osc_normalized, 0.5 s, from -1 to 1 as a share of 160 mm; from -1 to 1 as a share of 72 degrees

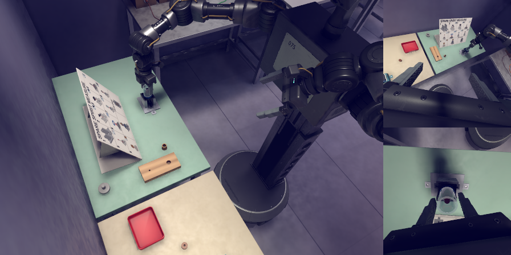R 553 -467 116, 0 0 -100, -27 96 0, 52. L 389 105 577, 46 -50 -73, -61 -78 16, 110. Base. Camera 843 455 1162, -30 -48 -82, -89 46 6

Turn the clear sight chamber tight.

[-0.002, -0.002, -0.003, 0.001, 0.001, 0.778, 0.06, 0.000, 0.000, 0.000, 0.000, 0.000, 0.000, -1.00, 0.000, 0.000, 0.000]
